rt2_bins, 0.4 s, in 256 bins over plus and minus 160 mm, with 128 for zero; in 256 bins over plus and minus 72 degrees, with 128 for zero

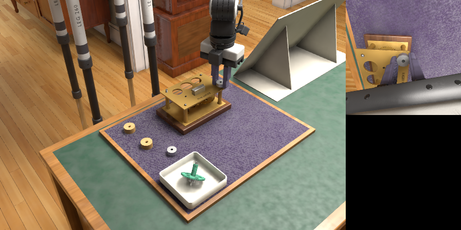R 765 19 112, 1 0 -100, 94 35 1, 23. Base. Camera 1427 -560 697, -66 41 -63, 56 83 -4

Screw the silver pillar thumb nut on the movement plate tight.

0 128 128 128 128 128 97 255 128 128 128
